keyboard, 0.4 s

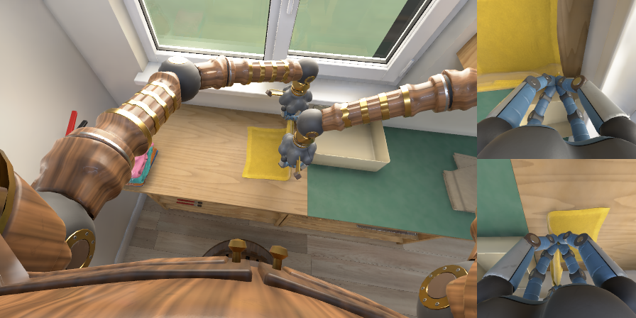R 205 767 393, 0 100 8, -59 -6 80, 3, tips 0 -9 179, 13 3 180, 3 14 180, -9 1 178. L 233 765 635, 4 99 16, -59 -11 80, 2, tips 0 7 178, 10 -4 180, -2 -15 179, -11 -1 180. Base. Camera 1773, 0 88 47, 100 0 0

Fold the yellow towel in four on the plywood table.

R> a41 f12 w8 j2 x3 L> a43 f12 j2 x2
